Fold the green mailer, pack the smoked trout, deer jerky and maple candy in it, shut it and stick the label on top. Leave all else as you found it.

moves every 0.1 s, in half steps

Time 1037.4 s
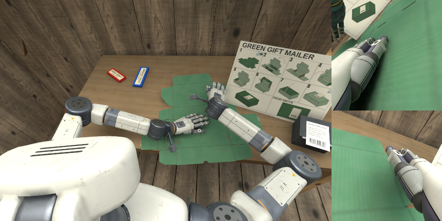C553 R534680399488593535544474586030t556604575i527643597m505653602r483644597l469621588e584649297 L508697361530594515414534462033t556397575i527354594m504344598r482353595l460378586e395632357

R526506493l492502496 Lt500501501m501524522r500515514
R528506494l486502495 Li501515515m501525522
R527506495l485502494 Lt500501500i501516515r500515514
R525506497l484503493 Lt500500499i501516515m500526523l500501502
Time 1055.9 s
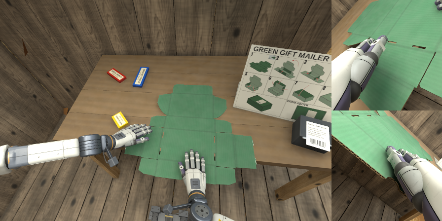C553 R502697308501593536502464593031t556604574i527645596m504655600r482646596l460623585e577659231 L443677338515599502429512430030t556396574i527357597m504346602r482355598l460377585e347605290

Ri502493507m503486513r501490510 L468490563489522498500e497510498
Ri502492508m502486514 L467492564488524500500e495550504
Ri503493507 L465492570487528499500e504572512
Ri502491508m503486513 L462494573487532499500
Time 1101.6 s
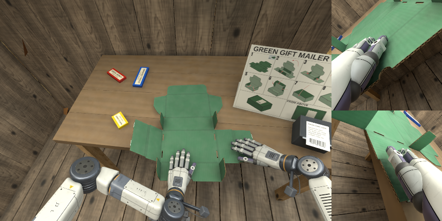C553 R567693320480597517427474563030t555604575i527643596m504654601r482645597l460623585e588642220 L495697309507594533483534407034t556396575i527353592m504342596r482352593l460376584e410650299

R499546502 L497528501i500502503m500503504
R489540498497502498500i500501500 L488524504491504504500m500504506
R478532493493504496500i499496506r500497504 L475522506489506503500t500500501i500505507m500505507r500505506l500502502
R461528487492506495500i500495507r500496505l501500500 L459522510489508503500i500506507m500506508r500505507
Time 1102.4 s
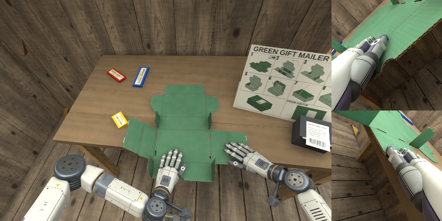C553 R556697317479595524436468570034t555604574i525647592m503658596r480649593l460624584e589641212 L484698311510593535472537411033t557397574i528353593m506343597r484352594l461377584e395647302

R462518486488502493500t501500500i503492510m503490512r503492509l501499501 L460518511486504503500t497500501i497509510m498509510r498509509l498503503
R476490490i503491509m503491510 L474496507t498500501i497508509r497507508
R485456493t499500500i503492509m503490511r504493508 L484470507t498500501i497508509m498511511r497508508l499501502e481472507
R495428497t501500500i503494506m503492509r503494506l499500500 L492446505t500499500i497508508m498510510r497507508l500499500e489464510
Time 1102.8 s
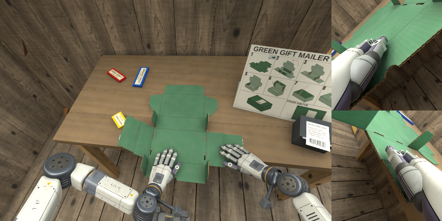C553 R551693315481596522437471572026t556604574i527640601m505651605r483642601l461623585e590638210 L478694312510594533470534411027t555397575i527359600m505349604r482359601l459379587e388644303

R500408500493498496500t499500500i501500500m501497503r500501499 L501432503490500501500t501499499r499502502l501498498e494460510
R497408505492498505500i499504496m499504496r498504496 L517428503492508502500i501496496m500497498r501495496e500454512
R490418513486498515500i499505495m499506494r498504495 L531434510492518502500i501494494m501493494r501494494e503450511
R486442519479496522500i499503496m499505495r499502497 L544450516491526504500t501500500i501494494m501493493
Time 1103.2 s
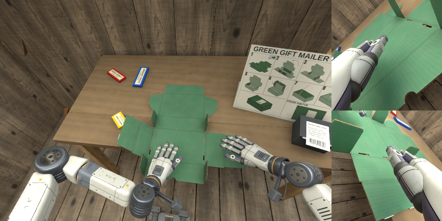C553 R550674315477596515437474573028t555604574i527642599m505651604r483644599l460623585e591633212 L481681313510596527464529411026t556396574i526359600m504350606r482357600l460377585e388635305

R485462524477496526500 L545464519491528504500
R481474526475496529500 L530478512493518503500
R482480524475498529500 Lt499500500
R481482523475498529500 Lt498499500
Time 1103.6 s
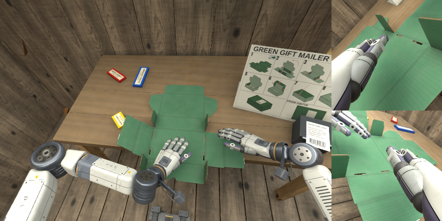C553 R546668320459591498440475576029t555604574i527643597m505653602r482644597l460623585e588637223 L488676315511597521452524415030t557397574i526356597m504347602r482355598l460377585e389630306

R481482523475496529500e480510554 L500502500501500498500
R480484525478496528500 L500502500t500499500
R482486524478498528500 Lt500500501
R481486523476498527500 Lt501500500
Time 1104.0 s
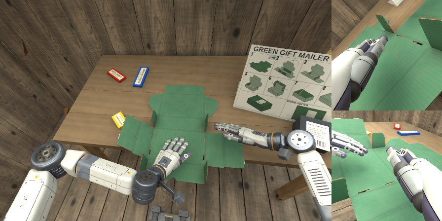C553 R542664324443581484443475578029t555604574i527643597m505653602r482644597l460623585e584640235 L488676315512597521452524416029t556396574i526356597m504347602r482355598l460377585e389630306

R481486523475496529500 Lt501501500
R481486523476496527500 Lt501500500
R481488523476498527500 Lt499500500
R481486523476498527500
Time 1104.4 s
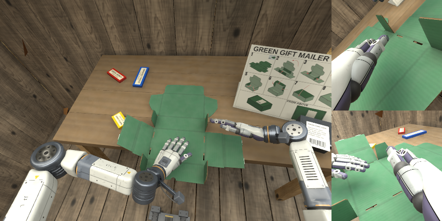C553 R537660328429563469446478581029t555604574i527643597m505653602r482644597l460623585e578642245 L488676315512597521452524416030t558397574i526356597m504347602r482355598l460377585e389630306

R481486523476496530500
R478486524476496530500 Lt498499500
R479490522477498526500
R487492513485498517500
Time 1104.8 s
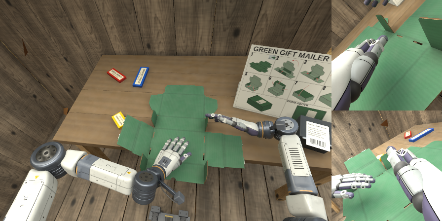C553 R532656333418539458448482584029t555604574i527643597m505653602r482644597l460623585e570645254 L488676315512597521452524416029t556396574i526356597m504347602r482355598l460377585e389630306

hold
hold
hold
hold
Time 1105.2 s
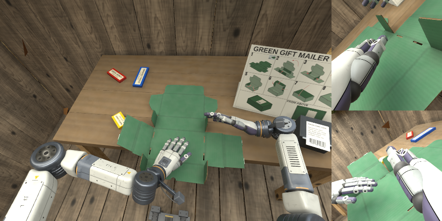C553 R532655333417535456448483584029t555604574i527643597m505653602r482644597l460623585e569645255 L488676315512597521452524416030t556396574i526356597m504347602r482355598l460377585e389630306

B505500503
B517500513
B531500523
B537500528
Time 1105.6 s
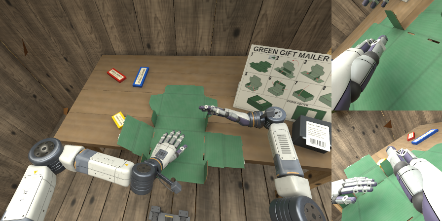C553 R526655345419535453445483581029t555604574i527643597m505653602r482644597l460623585e568645266 L483676325511597522456525413030t556396574i526356597m504347602r482355598l460377585e386630310

B532499524
B518499514
hold
hold
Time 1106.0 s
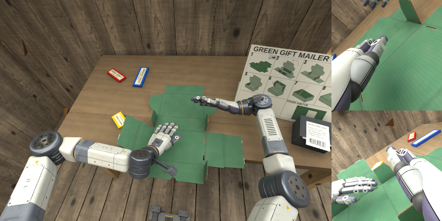C553 R522656355421535449441483579029t555604574i527643597m505653602r482644597l460623585e566645282 L480676334510597522460524412030t556396574i526356597m504347602r482355598l460377585e382630316

hold
hold
hold
hold
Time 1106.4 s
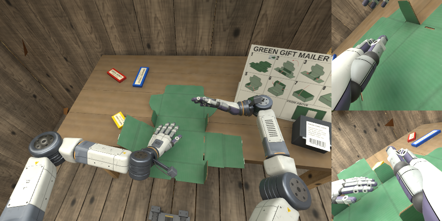C553 R522656355421535450442483579029t555604574i527643597m505653602r482644597l460623585e566645280 L480676333510597522459524412030t556396574i526356597m504347602r482355598l460377585e382630316

hold
R495528497 L531516472500506500500
R488556497500498500500 L561536448500512500500
R492568497 L562554449500512500500
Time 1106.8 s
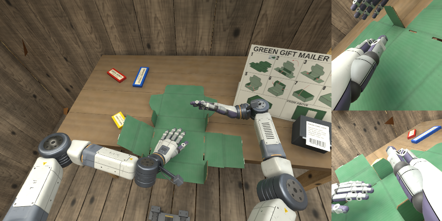C553 R521661354421535449441483579029t555604574i527643597m505653602r482644597l460623585e565647280 L486679328511597522456524414030t556396574i526356597m504347602r482355598l460377585e388633316

R498558499 L543560465500508500500e543534496
R498538499 L521562482e522530495
L506560494e507532493
L500560500e499534490
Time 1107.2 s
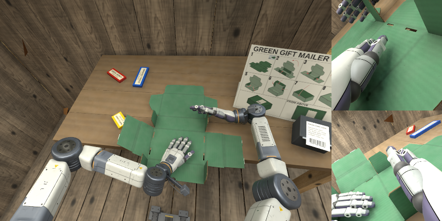C553 R521669354421535449441483579029t555604574i527643597m505653602r482644597l460623585e563650281 L492693324512597521453524415030t556396574i526356597m504346601r482355598l460377585e394640315

R499498497 L498558499e499532490
R498496480504498498500 L498544499r501501501
R498494466508496495500 Li501503504
R500492458514490492500 Li501504505
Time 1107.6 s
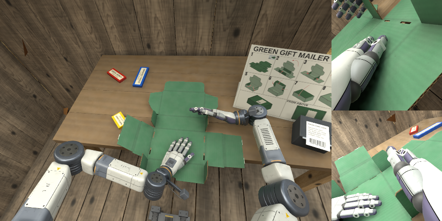C553 R520668350423538449440481577029t555604574i527643597m505653602r482644597l460624584e566651277 L492697324514595526454530417035t556396574i526352591m504341594r482351592l460376584e394645314

R501492453521486489500 Lm500507508
R503496450526484488500l501498503e538488462 Li501506507m500507509r501505506l500502502
R503500450527484486500e536488461 Lr501506507
R502504447526484488500l501497504e533494459 L496522502i501506507m500508509l500502503
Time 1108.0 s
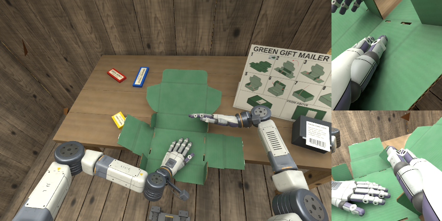C553 R521666341432554451430473566029t555604574i527643597m505653602r482644597l460625582e573649270 L492697323515595527454531417034t556396574i527353591m505341595r482351592l460376584e394645314

R502510444522484490500l501497504e529498457 Li501506507m500509510r501506507
R502516447519486493500l501497504 Li501506508m500509511r501506508l500502503
R501520449518488495500l501497504 Li501507508m500509511r501507508l500504504
R500528451513490494500l500497503 Li500508509m499510512r501508509l501504504
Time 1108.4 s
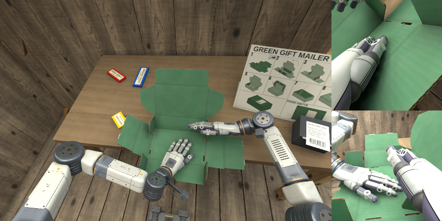C553 R522668329441568456422466553029t555604574i527643597m505653602r482644597l461623585e579648262 L492696324515595528454531417033t556396574i527354593m505343597r482352594l460377586e394645314

R499532452508492495500l500497503 Li500509510m499511512r501509511
R498536461503492499500 Lm499512513r500508510l500501501
R496538469500494500500l499498502 Li500508510m499512513r501510511l500501500
R496542483496496500500l498498502 Li500508510r500508509
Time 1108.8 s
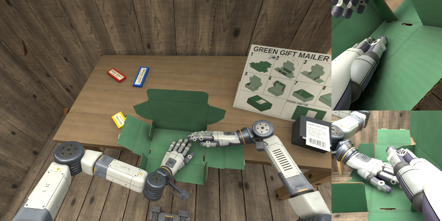C553 R521673322444571458419464547029t555604574i527643597m505653602r482644597l463623585e582649255 L492696324515595528454532417032t556396574i527355595m505344598r482353596l460379586e394645314

R497544493l497498502 Li500510511m499512513
R499542497 Lm499513514r501508509
R499536497487498499500l496496504
Rl495496505 Li500510510m499514515r501508508l500499500
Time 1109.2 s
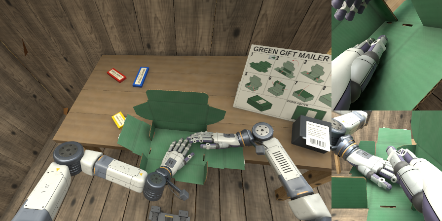C553 R521675322444573461419462545029t555604574i527643597m505653602r482644597l465626581e582650254 L492696324515595528454532417031t556396574i527355596m504344599r482354596l461379586e394645314

Rl494496505 Lm499515515
Rl492495506 Lr501508508l500499499
Rl492493508 L496516500i500510510m499515515r501510509
L494488499483502508500r501510509
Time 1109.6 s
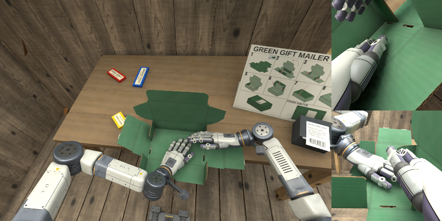C553 R521675322444573462419462545029t555604574i527643597m505653602r482644597l463627580e582650253 L492695324515595527453531417029t556396574i527358598m505347602r483357599l460378585e394644314

Rl493492509 L488470485486504508500m499515514
Rl492492509 L479464461489506507500m499513512r501508507e483472508
Rl492491509 L474462439491510504500i500499500m500510509r500499500e481470507
Rl491490510 L471460425493516503500i500493493m500505504r499494495e482470505
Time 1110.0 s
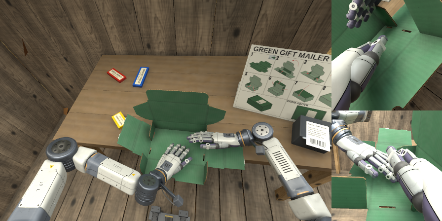C553 R521675322444574462419461544029t555604574i527643597m505653602r482644597l461624583e582650253 L488687314514597521448525419019t556396574i527363604m504361616r483363605l460378585e391639315

Rl492490510 L474460418494522506500m501492493r499493494e485474505
Rl492490509 L481460413494524506500i500495495m501488489r499494494e497476505
Rl493490510 L492468408491526506500i500497497r500496496e513480506
L499482403491526506500m500493493e530488505
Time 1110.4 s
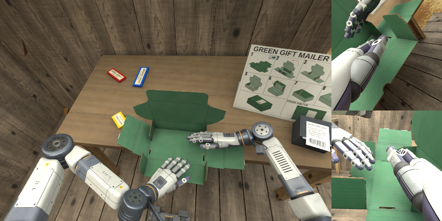C553 R521674322444574462419461544029t555604574i527643597m505653602r482644597l459623585e582650254 L484679294514598515433520428027t556396574i527357598m504350606r482356598l460378585e390634316

L514500405490526505500m500496495
L531514413487522501500i500500499
L547526425486516496500i500501500
L559536443482512491500m500499499e547548485
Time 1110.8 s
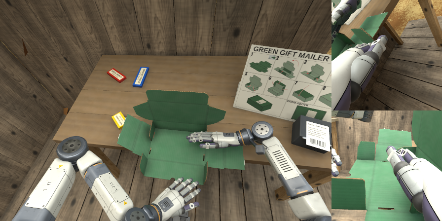C553 R521674322444574462419461543029t555604574i527643597m505653602r482644597l459623585e582649254 L491682275516599505424516437027t556396574i526361602m504347602r482355598l460378585e401639315

L560550460480508490500i500497496e534548483
Rl495491508 L551562475485504490500e521550482
Rl495491507 L534568491490502494500e503548483
Rl494493506 L518570509e490538486
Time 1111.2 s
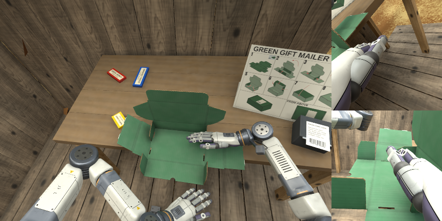C553 R521674322445574462419461543029t555604574i527643597m505653602r482644597l460621587e582650254 L500694270521598495423514438028t556396574i526360601m504346602r482355598l460378585e406649312

Rl494493505 L510552530
L508518547
Rl495493506 L508482547
L507458535
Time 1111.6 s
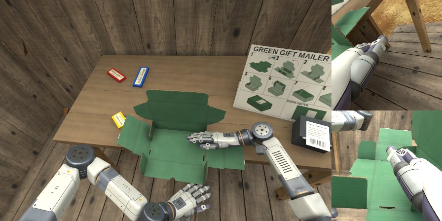C553 R521674322444574462419461543029t555604574i527643597m505653602r482644597l460621586e582650253 L501696277521598495423514438028t556396574i526360601m504346602r482355598l461378586e402649312

L505448522l500501501e500458514
Rl495494505 L505450522
L506452525l498499499
L506452528l498498498
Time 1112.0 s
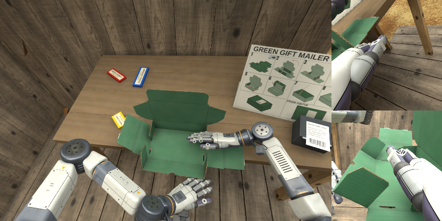C553 R521675322444574462419461544029t555604574i527643597m505653602r482644597l460621586e582650254 L501687280522598495423514438028t556396574i526360601m504346602r483356598l461380588e402642314

Rl495495505 L507452530l498497497
L508456536r500499498l499496496
L508466540r500498498l499496495e490464508
L508476543l499496496
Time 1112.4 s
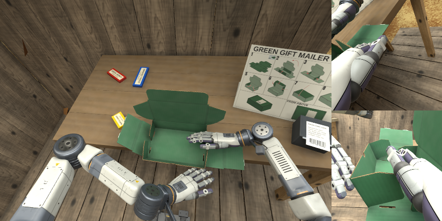C553 R521675322444574462419461544029t555604574i527643597m505653602r482644597l460623584e582649254 L503678286521598494423513438028t556396574i526360601m504346602r483357599l460379587e401635316

Rl495492508 L508484540r499497497
L506492532l499496495
L505496522r498498497
Lr498497496l499496495
